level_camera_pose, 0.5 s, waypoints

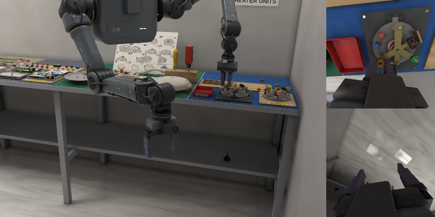R 4 534 1058, 0 100 0, -86 0 -50, 94. L 342 463 1706, 1 100 0, 86 0 -50, 24. Base. Camera 531, 1 34 94, 100 -2 0
R501633515500600500414500450094 L586616676501600500586500450024 B500500500

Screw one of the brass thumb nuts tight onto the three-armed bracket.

L586616676500600501539501408039
